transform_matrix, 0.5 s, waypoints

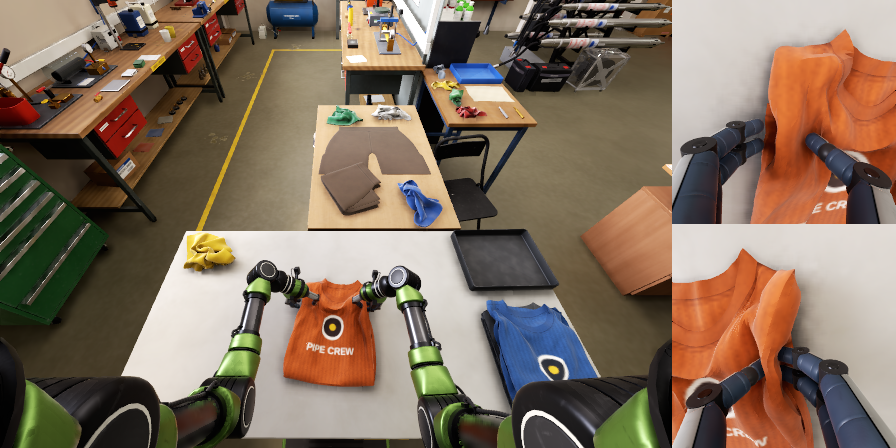R 451 -113 38, 0 8 -100, -8 -99 -8, 2, tips 0 -21 143, 12 -1 144, -12 -2 145. L 467 113 31, 0 -20 -98, -7 -98 20, 44, tips 0 32 145, 12 -30 146, -12 -29 146. Base. Head 0 52. Camera 109 0 954, 62 0 -79, 0 -100 0
right matrix: 0.997 -0.075 -0.001 0.451 -0.075 -0.994 0.083 -0.113 -0.007 -0.083 -0.997 0.038; gripper: 0.002; thumb: 0.000 -0.021 0.143; index: 0.012 -0.001 0.144; middle: -0.012 -0.002 0.145
left matrix: 0.997 -0.072 -0.003 0.467 -0.071 -0.977 -0.199 0.113 0.011 0.199 -0.980 0.031; gripper: 0.044; thumb: 0.000 0.032 0.145; index: 0.012 -0.030 0.146; middle: -0.012 -0.029 0.146
base: 0.000 0.000 0.000
head: 0.001 0.902

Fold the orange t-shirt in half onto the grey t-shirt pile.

right matrix: 0.997 -0.076 -0.001 0.451 -0.075 -0.994 0.084 -0.112 -0.008 -0.083 -0.997 0.037; gripper: 0.000; thumb: 0.000 0.006 0.131; index: 0.012 -0.020 0.133; middle: -0.012 -0.024 0.133
left matrix: 0.997 -0.072 -0.004 0.466 -0.071 -0.976 -0.206 0.115 0.011 0.206 -0.979 0.030; gripper: 0.047; thumb: 0.000 0.033 0.146; index: 0.012 -0.032 0.147; middle: -0.012 -0.033 0.147
head: 0.000 0.903
